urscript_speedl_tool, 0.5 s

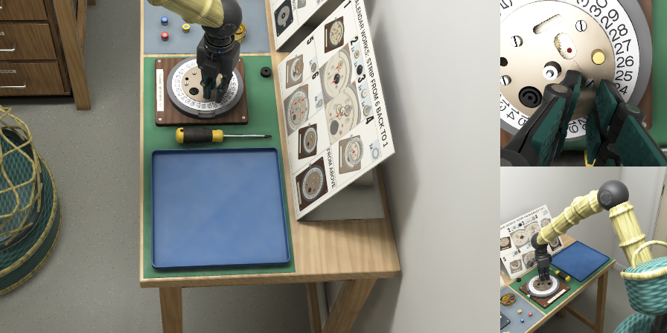R 14 1338 1035, -1 100 -1, 93 1 -36, 17. Camera 1396, 6 85 53, 100 -7 0

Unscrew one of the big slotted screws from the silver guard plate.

speedl(in_tool([0.002, -0.013, 0.008, 0.01, -0.01, 0.80]), a=5)
rq_move(253)
